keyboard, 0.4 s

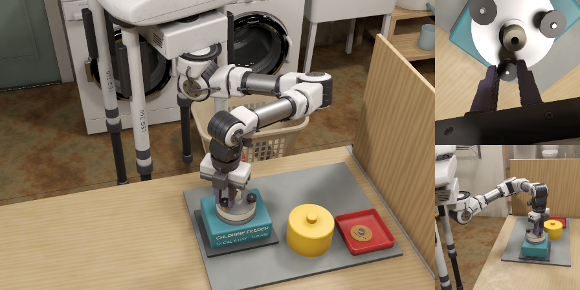R 15 960 924, -1 100 0, 93 1 -37, 23. Base. Camera 1110, 0 65 76, 100 0 0

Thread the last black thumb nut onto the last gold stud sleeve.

> e7 z15
